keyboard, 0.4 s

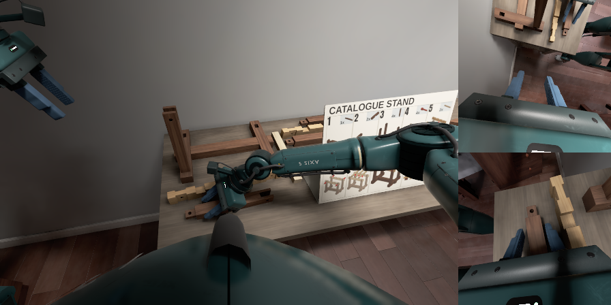R -62 512 250, -65 74 -16, -25 0 97, 43. L -346 224 332, 25 97 5, 19 0 -98, 43. Base. Head 0 48. Camera 1350, 0 74 67, 100 0 0

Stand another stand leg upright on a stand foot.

R> f18 L> r1
